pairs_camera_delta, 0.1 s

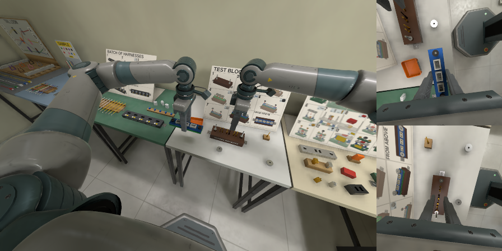R 219 -1 610, 0 69 72, -36 67 -65, 28. L -10 -1 598, 0 69 72, -36 68 -64, 40. Camera 1323, 0 -69 -73

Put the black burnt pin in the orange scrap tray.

R: position x=+0 y=+2 z=+2 rotation rx=+0.4 ry=+0.0 rz=+0.0 grip=-8 | L: position x=+0 y=+1 z=-1 rotation rx=+0.1 ry=+0.0 rz=+0.0 grip=-11
